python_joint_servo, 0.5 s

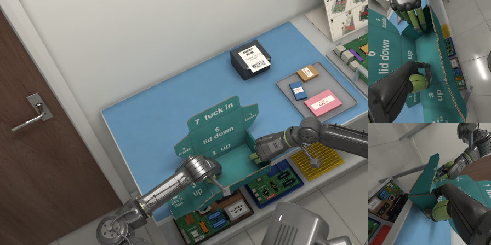R joints 79 44 -82 101 102 -45 -66, 505 -56 889, 46 20 -87, -26 96 8, 12, tips 16 35 124, 23 62 124, 7 62 124, -9 44 54, -22 42 51. L joints 85 45 -84 114 70 -77 15, 457 149 880, 1 35 -94, -63 73 26, 0, tips 33 -78 95, 28 -114 121, 6 -40 64, -10 -37 59, -22 -37 55. Torso joints 336. Base. Camera -195 181 2231, 56 -1 -83, -20 -97 -13
right.servo_j([1.386, 0.769, -1.439, 1.764, 1.781, -0.783, -1.149])
right.gripper.move(0.012)
right.move_thumb(0.016, 0.035, 0.124)
right.move_index(0.023, 0.062, 0.124)
right.move_middle(0.007, 0.062, 0.124)
right.move_ring(-0.009, 0.044, 0.054)
right.move_little(-0.022, 0.042, 0.051)
left.servo_j([1.486, 0.793, -1.463, 1.992, 1.225, -1.338, 0.257])
left.gripper.move(0.000)
left.move_thumb(0.033, -0.078, 0.095)
left.move_index(0.028, -0.114, 0.121)
left.move_middle(0.006, -0.040, 0.064)
left.move_ring(-0.010, -0.037, 0.059)
left.move_little(-0.022, -0.037, 0.055)
torso.move(0.336)
base.move(0.000, 0.000, 0.000)

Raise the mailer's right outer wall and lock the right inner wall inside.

right.servo_j([1.367, 0.770, -1.432, 1.755, 1.796, -0.774, -1.164])
right.gripper.move(0.011)
right.move_thumb(0.016, 0.037, 0.124)
right.move_index(0.022, 0.061, 0.124)
right.move_middle(0.007, 0.063, 0.124)
left.servo_j([1.485, 0.772, -1.482, 1.974, 1.221, -1.363, 0.261])
left.move_thumb(0.034, -0.078, 0.094)
left.move_index(0.030, -0.111, 0.118)
